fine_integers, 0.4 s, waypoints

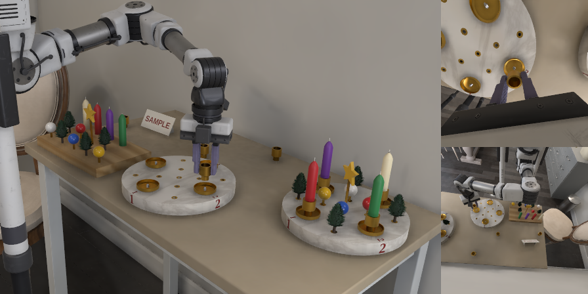R 467 -387 90, 0 -1 -100, 43 -90 1, 28. Base. Camera -398 -1040 575, 76 54 -37, 59 -80 5
46709,-38662,9027,30538,6976,-98,2833,0,0,0

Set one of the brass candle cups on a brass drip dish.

46856,-38589,7741,30271,8080,-93,10,-11,-9,-1
